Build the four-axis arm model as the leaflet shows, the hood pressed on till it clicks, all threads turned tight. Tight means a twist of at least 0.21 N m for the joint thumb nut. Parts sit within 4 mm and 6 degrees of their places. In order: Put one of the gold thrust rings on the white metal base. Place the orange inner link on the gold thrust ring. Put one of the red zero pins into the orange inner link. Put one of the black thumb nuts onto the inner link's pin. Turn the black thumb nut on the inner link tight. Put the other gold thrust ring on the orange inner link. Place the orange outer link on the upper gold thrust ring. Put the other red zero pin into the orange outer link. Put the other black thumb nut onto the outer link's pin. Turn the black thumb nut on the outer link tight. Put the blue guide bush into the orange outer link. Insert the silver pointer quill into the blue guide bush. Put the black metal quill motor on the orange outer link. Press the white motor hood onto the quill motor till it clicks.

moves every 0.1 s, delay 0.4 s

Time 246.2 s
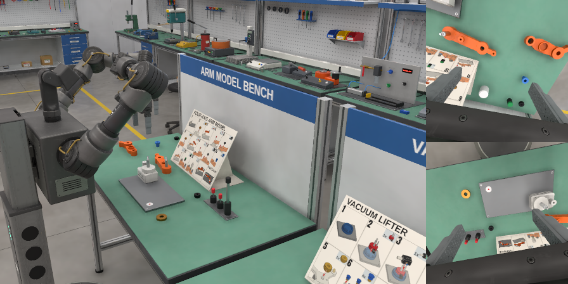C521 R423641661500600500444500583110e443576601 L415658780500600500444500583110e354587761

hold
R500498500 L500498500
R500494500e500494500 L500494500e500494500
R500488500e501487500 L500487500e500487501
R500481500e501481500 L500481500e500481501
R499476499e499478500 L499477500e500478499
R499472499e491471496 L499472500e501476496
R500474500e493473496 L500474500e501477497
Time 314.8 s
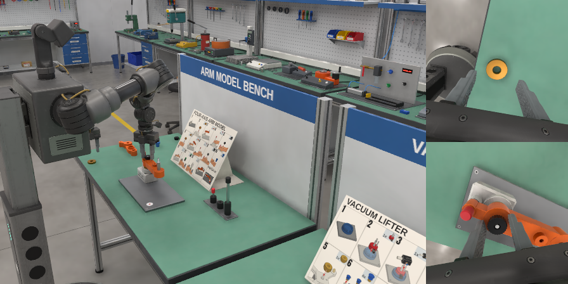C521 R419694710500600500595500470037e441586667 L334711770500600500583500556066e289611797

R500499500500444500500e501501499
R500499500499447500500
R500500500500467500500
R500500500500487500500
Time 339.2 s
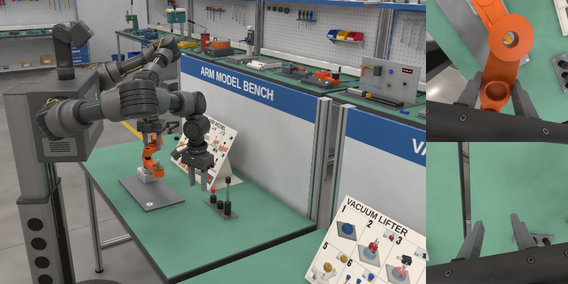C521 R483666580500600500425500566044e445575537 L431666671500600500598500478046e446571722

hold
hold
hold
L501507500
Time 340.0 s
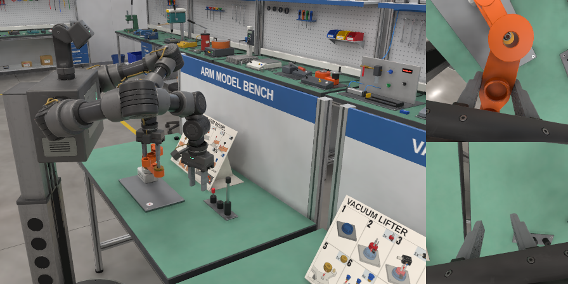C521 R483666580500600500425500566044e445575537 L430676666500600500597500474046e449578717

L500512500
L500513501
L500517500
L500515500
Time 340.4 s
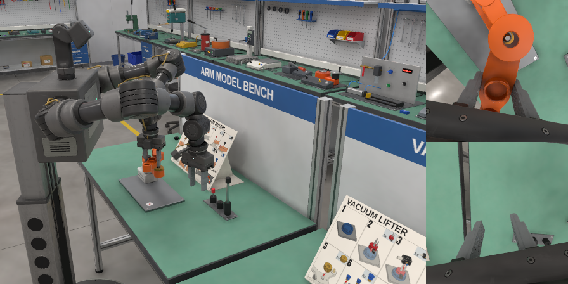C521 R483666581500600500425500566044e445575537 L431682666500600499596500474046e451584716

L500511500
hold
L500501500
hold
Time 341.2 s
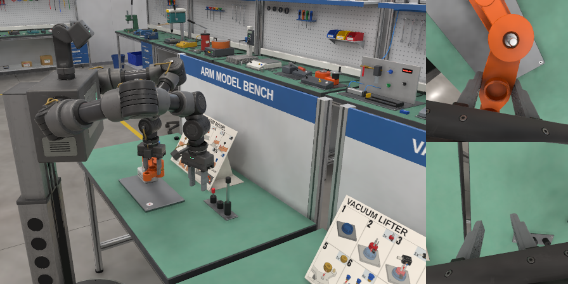C521 R482666581500600500425500566044e445575537 L431692666500600500596500474046e453593714

L500500500
L500498500
L500491500
L500481500
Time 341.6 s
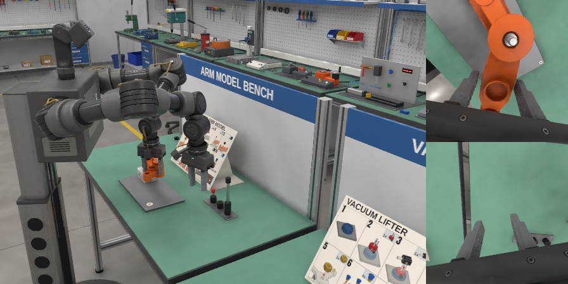C521 R483666581500600500425500566044e445575537 L431692666500600500596500474060e453593714

L503469500e494469505
L508462499
L524470497
L541484495
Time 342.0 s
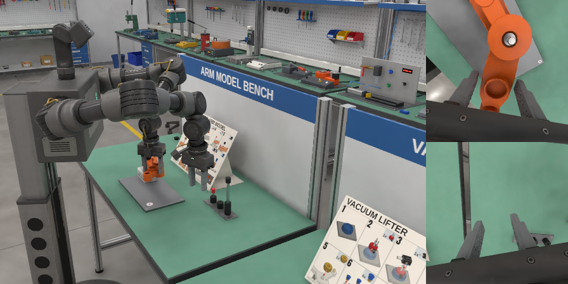C521 R483666581500600500425500566044e445575537 L431690666500600500596500474060e453592714

L552501494
L555514494e504513497
L554521495e505517491
L553522494500501499478e505518487
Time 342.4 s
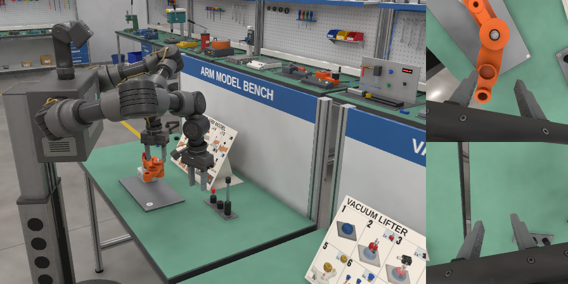C521 R482665580500600500425500566044e445575537 L438677665500600500596500474060e450580717

L553522493e504518482
L552522494
L553522494
L552522494
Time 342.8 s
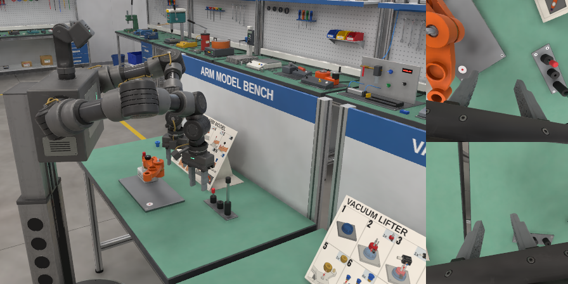C521 R483666581500600500425500566044e445575537 L460683663499600500596501474060e451583717

L546522494
L537522495
L521520497
L508517499e499519491
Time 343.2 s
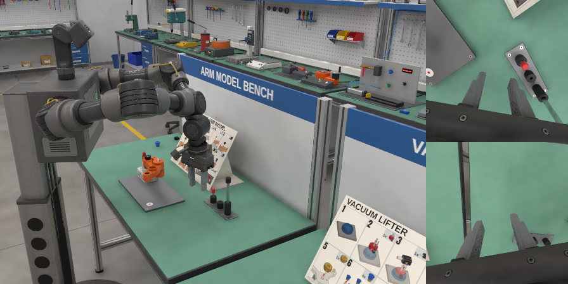C521 R483666581500600500425500566044e445575537 L482691661499600500596501473038e452592708

L501511500e500512498
Le500504500
L500501500
hold
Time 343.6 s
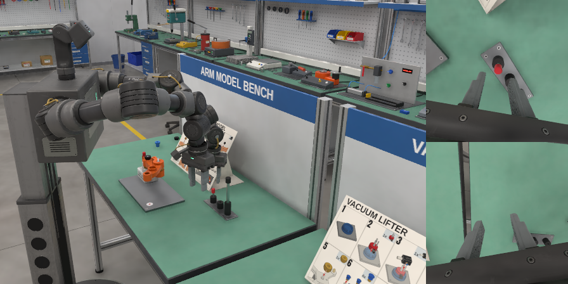C521 R483666580500600500425500566044e445575537 L495700659499600500596500473038e452602696

hold
L500506500
L500512501
L500517501
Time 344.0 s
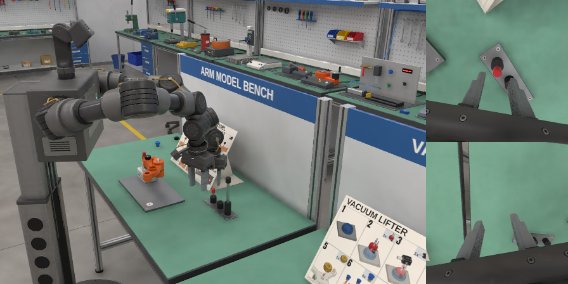C521 R483666581500600500425500566044e445575537 L495702659500600500596500473038e452605696

L500519500
L500517500e499518497
L500512500e499517499
L500506501e500509500
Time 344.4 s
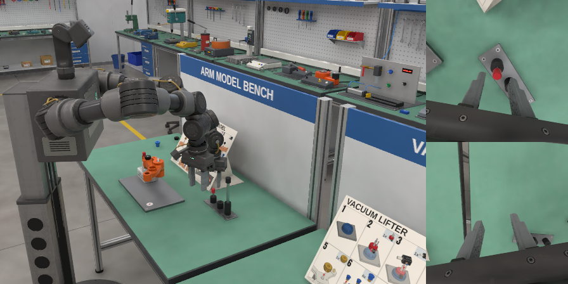C521 R483666581500600500425500566044e445575537 L495705659500600500596500473038e452607695

hold
hold
L500500500500500500463
hold
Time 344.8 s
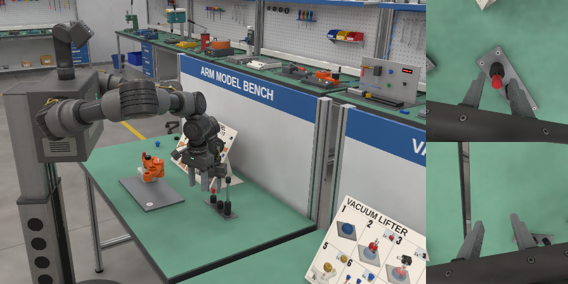C521 R483666580500600500425500566044e445575537 L495711659500600500596500473038e452614694

hold
hold
hold
hold
hold
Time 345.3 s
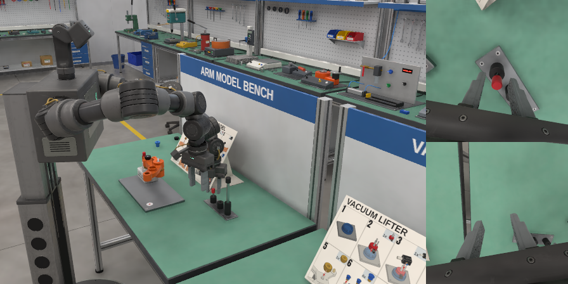C521 R483666581500600500425500566044e445575537 L495711659500600500596500473034e451615694

hold
L500491500
L500481500
L499469501
L497460502
L492453506
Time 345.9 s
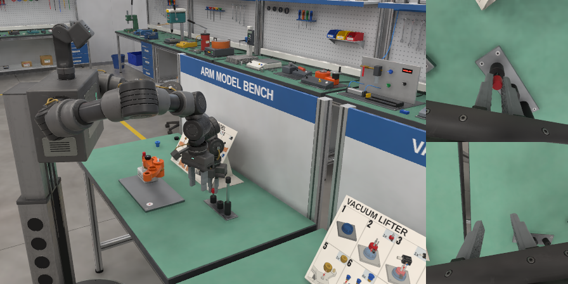C521 R483666581500600500425500566044e445575537 L495711659500600500596500473015e451615694

L486450510
L477454517e499460537
L469461523
L462468528
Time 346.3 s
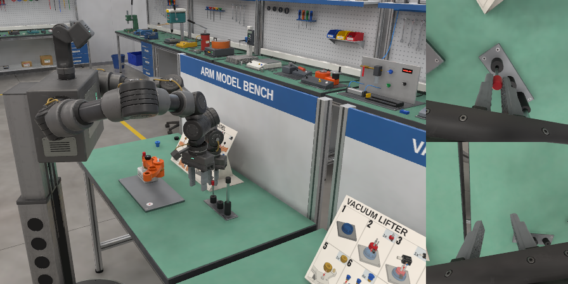C521 R483666581500600500425500566044e445575537 L495700660501600500596499473015e453606698

L459474531e491470545
L458478532e488471542
L457479531e487477541
L456480531e486482540
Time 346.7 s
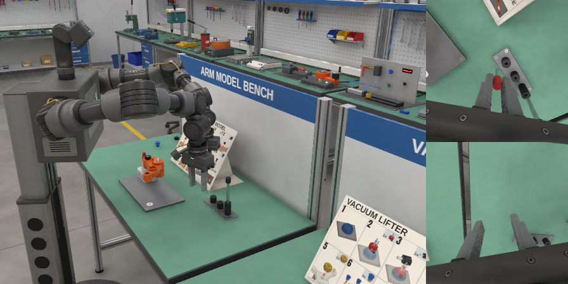C521 R483666580500600500425500566044e445575537 L486681666501600500596499473015e452590713

L458481531e484483538
L462483529
L467485524
L476489517
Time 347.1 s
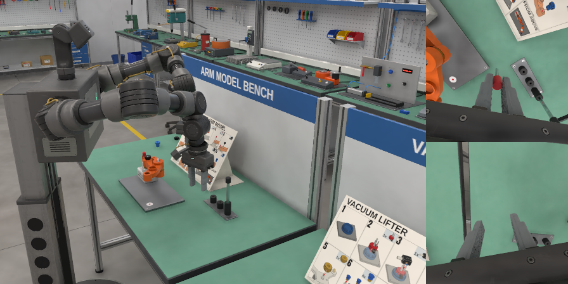C521 R483666581500600500425500566044e445575537 L469671678501600500596499473015e448579732

L484493511
L492497506
L497499502
hold
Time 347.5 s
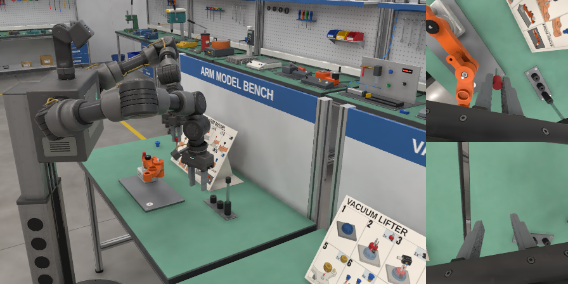C521 R482666581500600500425500566044e445575537 L455664689501600500596499473015e441573746

hold
B500500498
B500500492
B500500482
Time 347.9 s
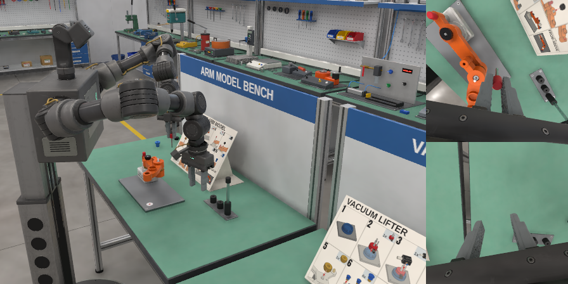C521 R483666581500600500425500566044e445575537 L449661693500600500596500473015e439571750

B500500473
B500500465
R499500498 L500499498 B500500457
B500500449
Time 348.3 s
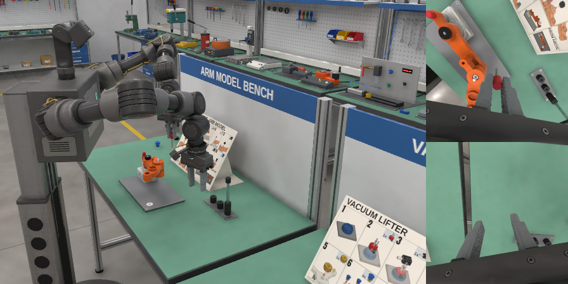C521 R481666579500600500426500568044e444575536 L450661692500600500596500471015e440571749

L500500499500501500500 B500500442
R499500499 B500500438
B500500433
B500500428
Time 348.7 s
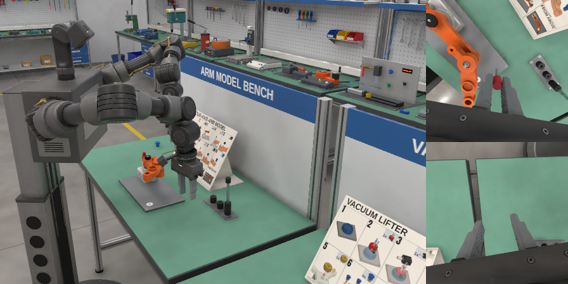C521 R474666566500600500433500574044e432575527 L454661681500600500593500462015e450571738

B500500423
B500500421
B500500421
R499499500 L499499500 B500500420
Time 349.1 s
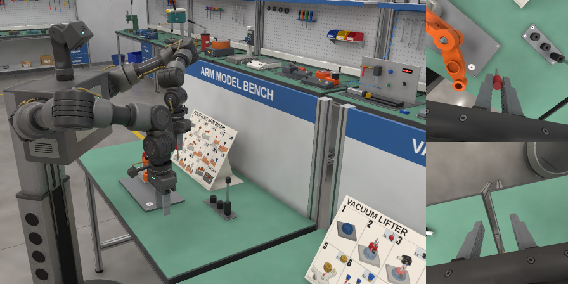C521 R453666539500600500451500587044e407575512 L459662656500600500582500442015e466571717

B500500419
B500500421
B500500424
B500500428
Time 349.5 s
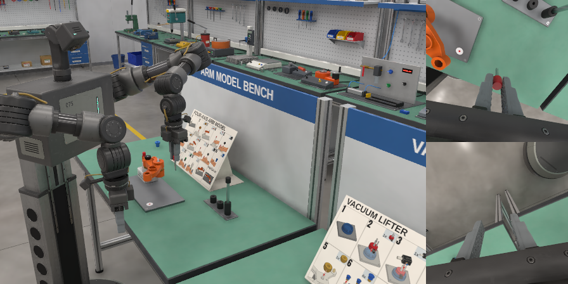C521 R424666516500600500473500596044e374575502 L458661629500600500565500424015e479571686

B500500434
R501500501 B500500438
B500500444
L501500501 B500500451
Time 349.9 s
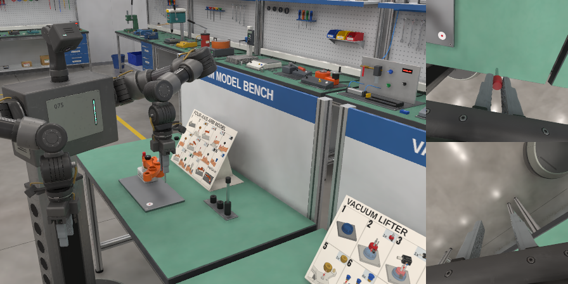C521 R391666501500600500497500600044e337575499 L450661602500600500546500411015e484571653

B500500459
R501499501 B501500467
B501500476
L501500501 B500500485
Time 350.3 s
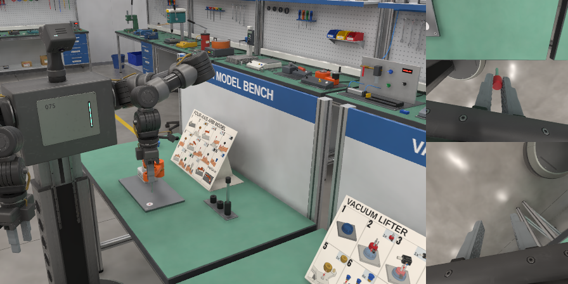C521 R364666496500600500515500599044e310575503 L440661584500600500529500404015e483571626

R502500500 L501500502 B499500494
L501500502 B492500499
B477500500
B462500500
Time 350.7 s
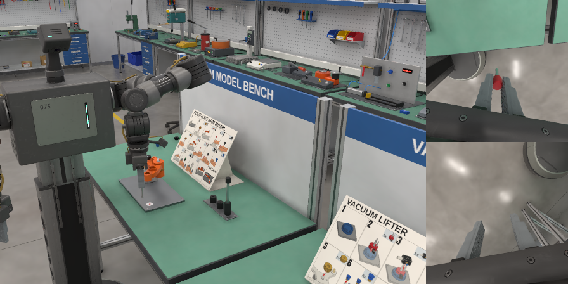C521 R350666494500600500524500597044e295575508 L434661575500600500520500402015e480571612

L496497506499499499500 B454500501
L495496507 B451500501
B456500501
B468500500
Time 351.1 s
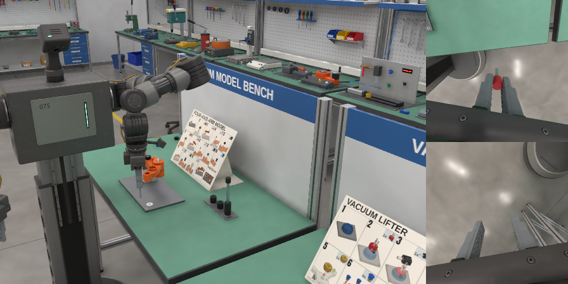C521 R347667499499600501525500597044e291575513 L432662579499600501519501402015e477571614

B484500500
B496500504
B501500512
B501500523
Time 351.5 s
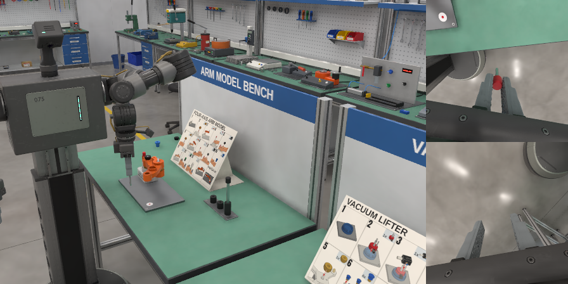C521 R335664519500600499525501597044e281575530 L420660600501600499520499402015e467571631

R501498504 B500500534
L501499504 B500500543
B500500552
B500500560
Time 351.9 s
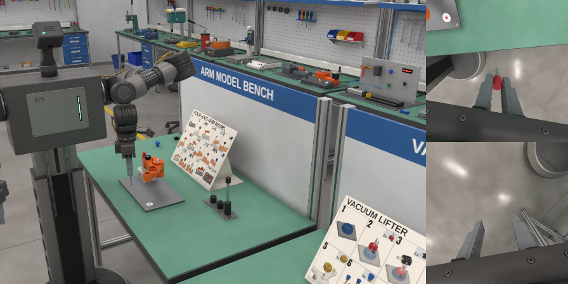C521 R339666518500600500523500597044e281575532 L421662601500600500522500403015e466571637

R502501499 B500500565
L500500501 B500500571
B500500576
R500498502 B500500578
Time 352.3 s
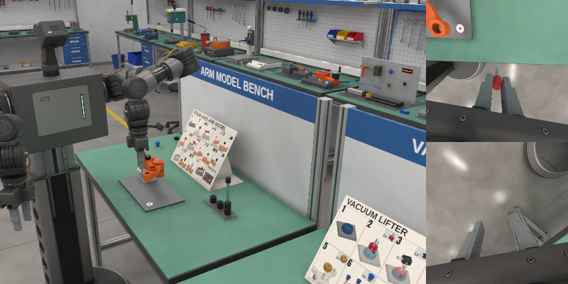C521 R360666522500600500508500600044e299575527 L430661616500600500536500407015e469571655

B500500578
B500500577
B500500575
B500500572
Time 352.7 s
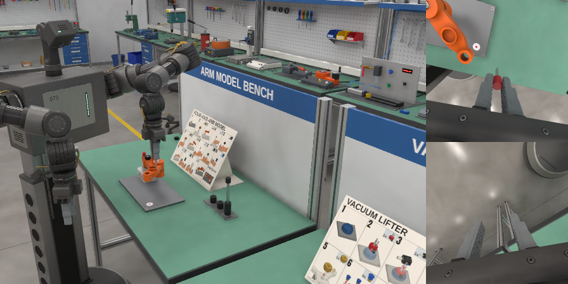C521 R392666532500600500486500599044e331575524 L440661639500600500556500417015e469571685

B500500567
B500500562
B500500554
R499500499 B500500546
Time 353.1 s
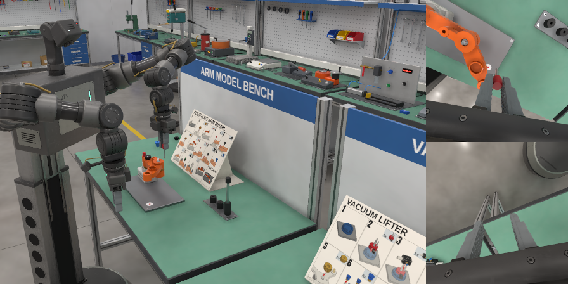C521 R424666551500600500464500593044e366575528 L445662666500600500573500432015e462571717

B500500536
R499500498 L499499499 B500500526
R499500498 B500500516
R499500498 L500499498
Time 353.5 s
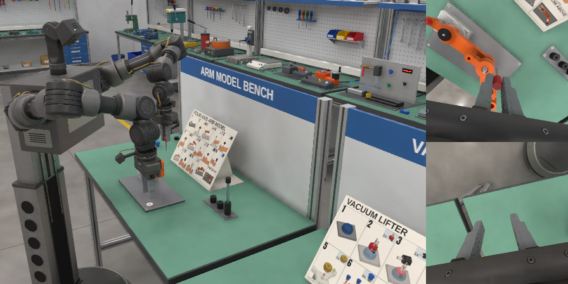C521 R444666569500600500447500585044e393575537 L444662686500600500585500447015e451571741

L500500498
R499500499
hold
hold
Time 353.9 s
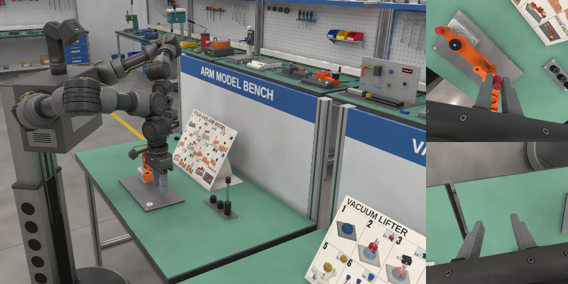C521 R450666577500600500441500581044e404575543 L442661694500600500588500453015e445571751

hold
L494501500
L487502499500499500500
L479504498500498500500
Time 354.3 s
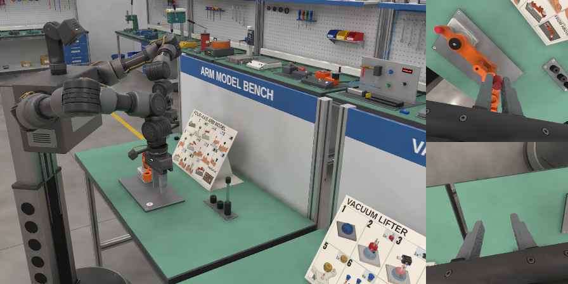C521 R450666577500600500442500581044e404575543 L442661694500600500588500453015e445571751

L474505498500498500500
L474510499500498501500
L479513499500498501500
L488514500
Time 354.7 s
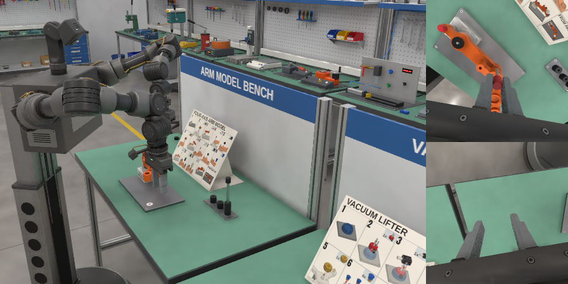C521 R450666577500600500442500581044e404575543 L439662693501600500588499453015e445571751

L496512500
L499507500
L500502500
hold
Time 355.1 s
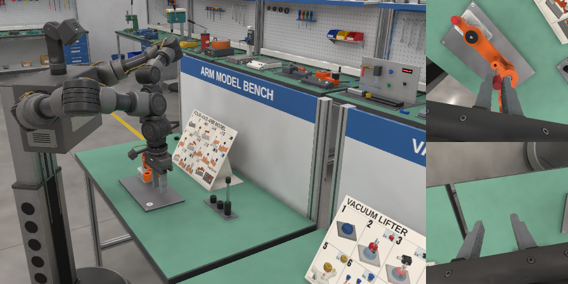C521 R450665577500600500442500581044e404575543 L430666693500600500590500456015e446574747

hold
L499506500
L499511499
L500512499
L501511499
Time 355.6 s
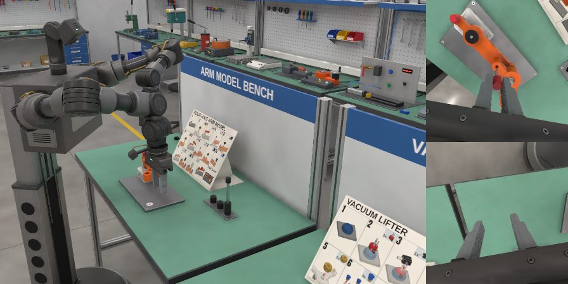C521 R450666577500600500442500581044e404575543 L429669693500600500590500456015e447576746

L500513500
L500515500
L500515500e503510496
L500514500
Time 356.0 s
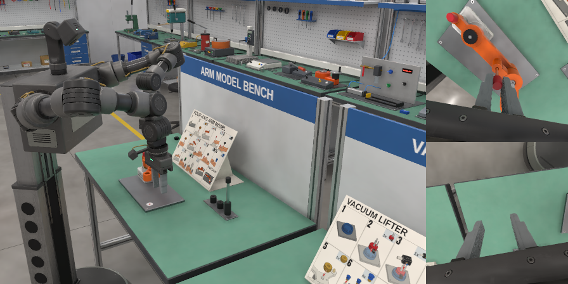C521 R450666577500600500442500581044e404575543 L429673693500600500590500456015e448579745

L499512500
L499511500
L500509500
L500508500
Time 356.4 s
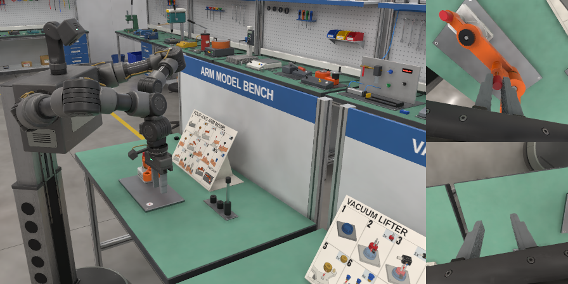C521 R450666577500600500442500581044e404575543 L429679692500600500590500456015e450584743

L500505500
L500502500
hold
hold
